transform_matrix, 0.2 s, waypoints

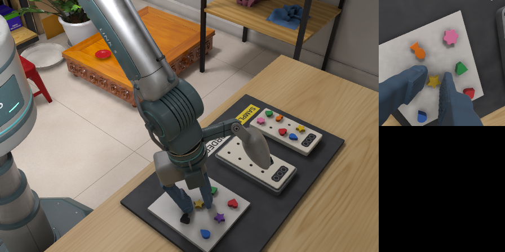R 683 27 30, 18 14 -97, 75 62 22, 23. Camera 885 -396 660, -35 64 -68, 88 48 0
matrix: -0.638 0.750 0.175 0.683 0.770 0.623 0.139 0.027 -0.005 0.224 -0.975 0.030; gripper: 0.023

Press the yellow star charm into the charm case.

matrix: -0.638 0.749 0.177 0.683 0.770 0.621 0.146 0.027 0.000 0.230 -0.973 0.026; gripper: 0.020
